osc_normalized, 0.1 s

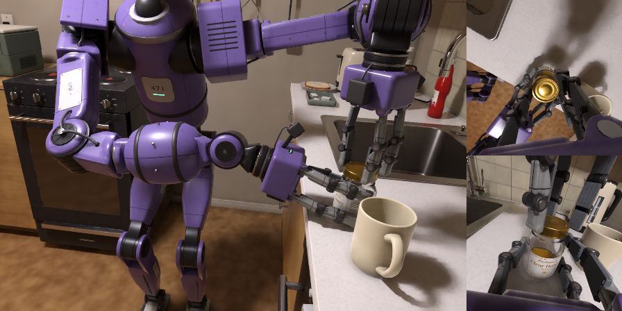R 459 498 46, 12 97 -23, 99 -12 0, 67. L 457 501 115, 0 0 -100, 72 70 0, 52. Camera 1029 332 366, -90 -10 -42, -13 99 5

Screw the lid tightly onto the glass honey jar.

[0.000, 0.000, 0.000, 0.000, 0.000, 0.000, 0.14, 0.002, 0.006, -0.006, 0.000, 0.000, -0.194, 0.35]
